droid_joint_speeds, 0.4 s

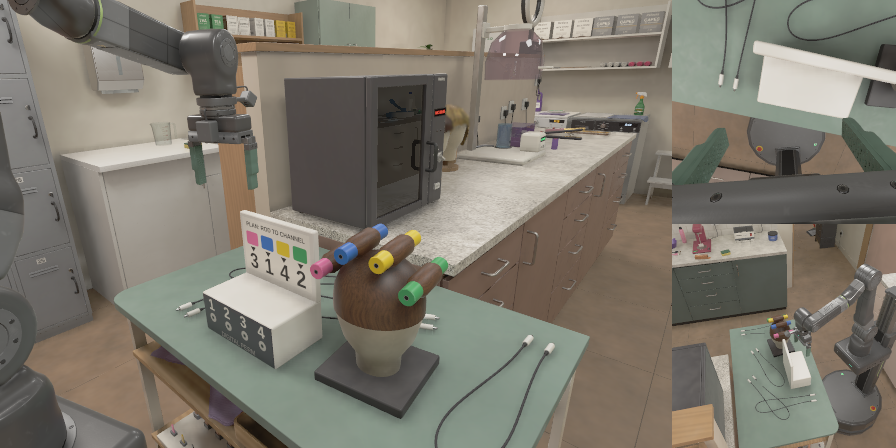R joints -5 20 83 0 77 5, 507 -30 1143, 0 0 -100, 0 -100 0, 110. Torso joints 497. Base. Camera -119 -541 1327, 86 39 -34, 40 -91 -3

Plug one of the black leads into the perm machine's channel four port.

[-0.01, 0.00, 0.00, 0.00, 0.00, 0.01, 0.00, 0.000, -0.030, -0.105, -0.289]
